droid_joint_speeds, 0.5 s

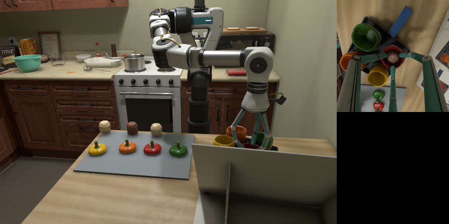R joints 76 -2 -81 67 73 -92 98, 622 136 84, 0 0 -100, 86 -51 0, 43, tips 0 -27 199, 24 15 199, -23 14 198. Torso joints 454. Base. Camera 1356 -89 544, -91 -7 -40, -5 100 -4

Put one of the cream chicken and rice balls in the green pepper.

[-0.02, 0.39, 0.08, 0.65, 0.05, -0.15, 0.36, 0.66, 0.000, -0.010, 0.001, 0.008, 0.003, 0.002, -0.007, 0.004, 0.000, 0.001, 0.000, 0.000, 0.000]
